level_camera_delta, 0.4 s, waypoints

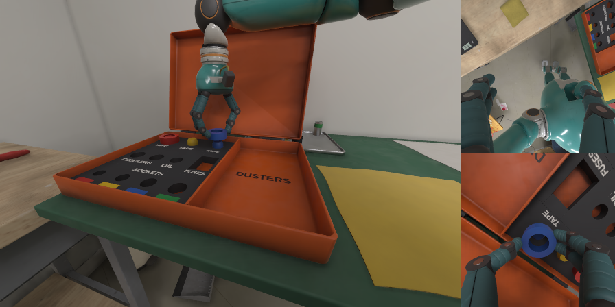R -35 98 393, 0 100 1, -87 0 -48, 45, tips 0 -31 145, 12 30 146, -12 32 146. L -295 -283 -119, 0 100 0, 73 0 68, 126, tips 0 75 145, 12 -74 147, -12 -74 147. Base. Head -43 23. Camera 1070, 0 39 92, 100 0 0

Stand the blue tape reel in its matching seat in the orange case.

R502509497500500500485t500514496i500490498m500488497 L500500500 B500500500
